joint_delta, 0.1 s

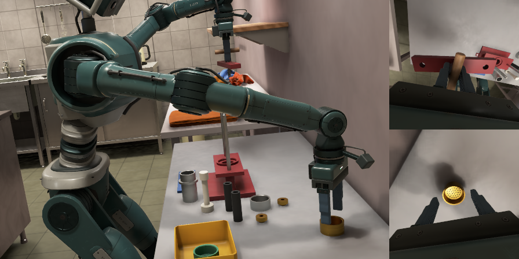R joints 81 35 -106 46 -80 70 -135, 591 -365 50, -1 -1 -100, -57 -82 1, 72. L joints 134 54 -117 99 -64 97 -140, 433 295 369, -1 0 -100, -1 -100 0, 22. Torso joints 388. Base. Camera 320 -1335 496, -2 97 -22, 99 -1 -11

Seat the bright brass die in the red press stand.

R480491504480503485490500 L501500501499501502500478 B500500500
